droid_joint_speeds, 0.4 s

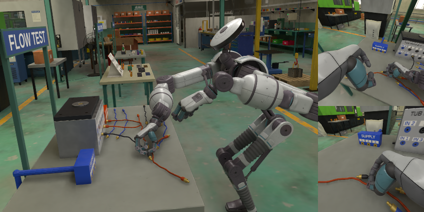R joints 115 -10 -95 74 -137 51 -75, 722 494 11, -8 54 -84, 99 13 0, 0, tips 26 45 133, 29 66 136, 9 53 85. L joints 148 112 -95 118 -93 60 -126, 558 598 226, 31 -47 -83, -83 -56 1, 9, tips 24 -37 133, 26 -80 135, 9 -54 92. Torso joints 312. Base. Camera 756 1872 667, -7 -96 -28, -99 9 -5

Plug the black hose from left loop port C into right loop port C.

[0.10, 0.01, 0.07, 0.04, 0.11, 0.07, -0.04, 1.00, 0.000, 0.000, 0.000, 0.000, 0.000, 0.000, 0.000, 0.002, -0.008, 0.00, 0.00, 0.00, 0.00, 0.00, 0.00, 0.00, 0.92, 0.000, 0.000, 0.000, 0.000, 0.000, 0.000, 0.000, 0.000, 0.000, 0.000, 0.000, 0.000, 0.000]
